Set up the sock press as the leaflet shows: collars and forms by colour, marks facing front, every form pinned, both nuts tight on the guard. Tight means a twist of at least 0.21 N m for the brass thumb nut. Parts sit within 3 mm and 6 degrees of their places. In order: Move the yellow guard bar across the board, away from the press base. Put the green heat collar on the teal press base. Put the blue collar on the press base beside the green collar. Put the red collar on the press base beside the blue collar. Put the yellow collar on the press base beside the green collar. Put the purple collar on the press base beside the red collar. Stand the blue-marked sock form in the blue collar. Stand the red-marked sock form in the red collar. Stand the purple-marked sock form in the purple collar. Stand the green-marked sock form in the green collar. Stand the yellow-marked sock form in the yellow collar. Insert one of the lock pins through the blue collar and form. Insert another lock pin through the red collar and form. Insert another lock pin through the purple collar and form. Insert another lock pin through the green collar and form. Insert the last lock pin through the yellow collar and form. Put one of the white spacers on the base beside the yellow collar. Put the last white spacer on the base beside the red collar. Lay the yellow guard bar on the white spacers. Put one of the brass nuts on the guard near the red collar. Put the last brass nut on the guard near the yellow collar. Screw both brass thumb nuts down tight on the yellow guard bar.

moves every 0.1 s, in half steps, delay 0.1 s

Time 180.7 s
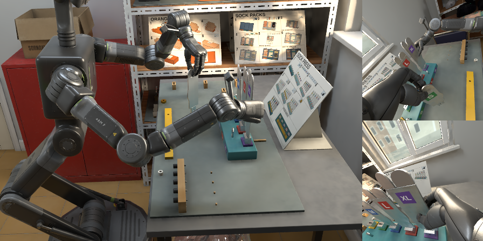C529 R561650541506555583600500493004t515535624i524554626m506555625r491542557l479539554e462652485 L513633595493599488426503568000t515460624i523446625m506447626r491459560l480461554e467640664

R499496496t500489500i500514500m500512500r500497503l500500503 L565476538500466500500
R499498473t500493501r500499506l500500503 L572476542500464500500
R498498446i499506500m500505501l500501503 L572478542500462500500
R497496425r500500503l500500503 L573478543501462501500
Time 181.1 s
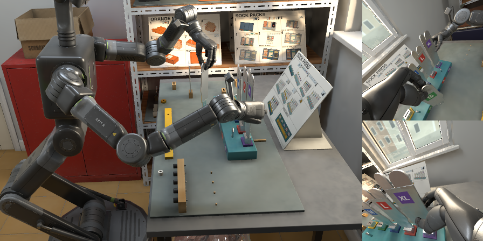C529 R561650538506555583600500493027t515525625i524567626m506567625r491540562l478539557e462652485 L526629602495599486413502550000t515460624i523446625m506447626r491459560l480461554e468634664

R486494422497496497500r499500502 L573478541503462500500
R448486444492484491500r499500502 L576478541503462500500
R406478472486472486500e447500443 L574482539501462499500
R374470500482464481500r500500502e434500435 L573488535500464500500
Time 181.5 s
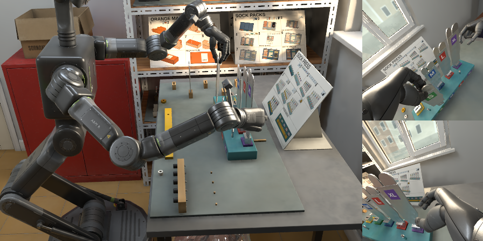C529 R555649525503557582600497499028t515525625i523569626m506568626r490540565l478539559e458651480 L541625609497599486404501527000t515460624i523446625m506447626r491459560l480461554e470627662

R363466514480462480500 L569494531500466500500
R361464526479464481500 L560502525500472500500
R362464531478466483500 L549510519501476499500
R362464533476466484500 L535516513501482499500
